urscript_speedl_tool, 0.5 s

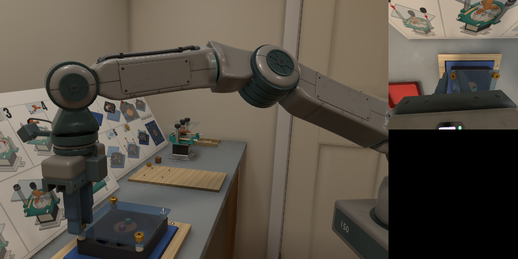R -183 266 475, 0 100 0, 18 0 98, 25. Base. Camera 341, 0 22 98, 100 -2 0

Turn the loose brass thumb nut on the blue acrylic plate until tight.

speedl(in_tool([0.000, 0.000, 0.000, 0.00, 0.00, 0.00]), a=5)
rq_move(255)
set_base([0.000, 0.000, 0.000])
